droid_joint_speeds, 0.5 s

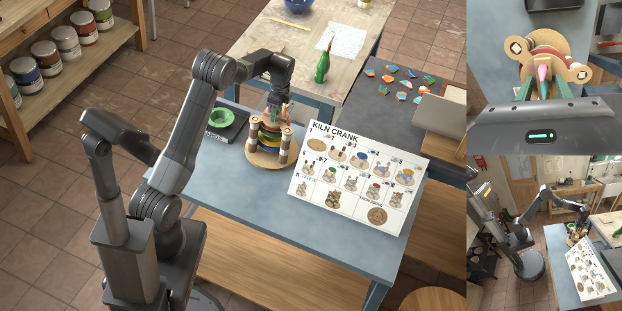R joints 20 52 58 0 70 -97, 633 -277 208, 0 0 -100, 97 -23 0, 46. Torso joints 520. Base. Camera -767 -372 1531, 65 12 -75, 21 -98 3

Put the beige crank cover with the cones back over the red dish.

[0.00, -0.07, -0.05, 0.00, 0.10, 0.00, 0.02, 0.000, 0.000, 0.000, 0.000]
